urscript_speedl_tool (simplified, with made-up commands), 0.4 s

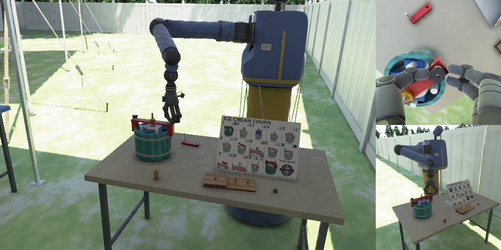R -87 597 1667, -1 100 3, 48 3 -88, 35, tips 0 -30 159, 15 28 160, -15 28 160. Base. Camera 822, 0 35 94, 100 -1 0

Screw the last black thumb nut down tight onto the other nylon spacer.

speedl(in_tool([0.000, 0.000, -0.002, 0.00, 0.00, -1.85]), a=5)
rq_move(196)
set_thumb([0.000, 0.000, 0.000])
set_index([0.000, 0.000, 0.000])
set_middle([0.000, 0.000, 0.000])
set_base([0.000, 0.000, 0.000])
